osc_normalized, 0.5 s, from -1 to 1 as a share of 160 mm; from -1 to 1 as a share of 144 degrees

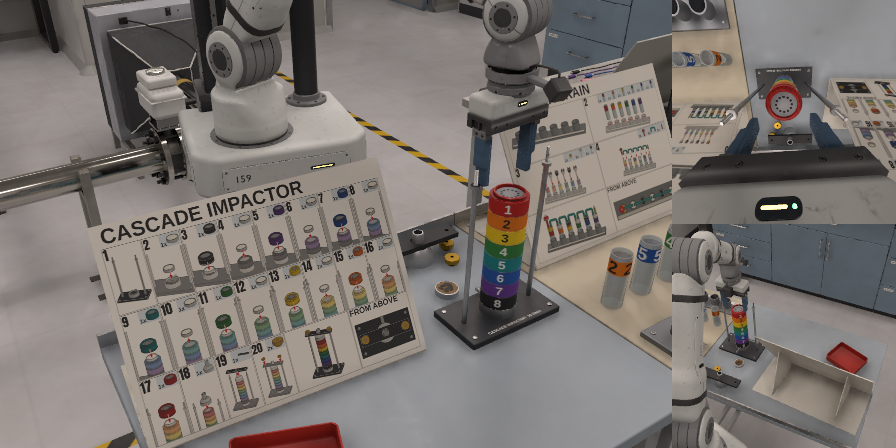R 534 287 254, 1 1 -100, 27 -96 -1, 73. Base. Camera 1305 -193 683, -83 24 -51, 30 95 -3

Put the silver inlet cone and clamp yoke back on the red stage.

[-0.711, -0.171, -0.112, -0.002, -0.002, 0.280, -0.32, 0.000, 0.000, 0.000]
